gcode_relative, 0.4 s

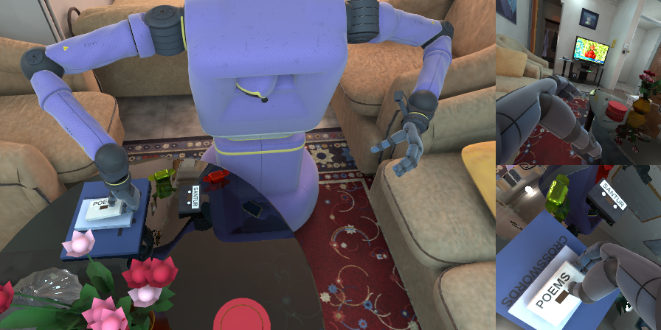R 454 -432 53, -1 -67 -74, 0 74 -67, 14, tips 17 26 104, 26 56 106, 7 56 106. L 487 277 201, 28 -81 -52, -96 -19 -23, 83, tips 17 11 104, 26 -92 107, 7 -92 107. Camera 1065 -105 814, -69 4 -72, 8 100 -2

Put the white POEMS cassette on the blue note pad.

T1 G91 G1 X0.5 Y4.6 Z-0.2 A9.8 B0.2 C-0.4 S26.5
T1 M100 (thumb) -0.3 -7.8 1.1
T1 M100 (index) 0.0 5.3 0.6
T1 M100 (middle) 0.0 5.3 0.6
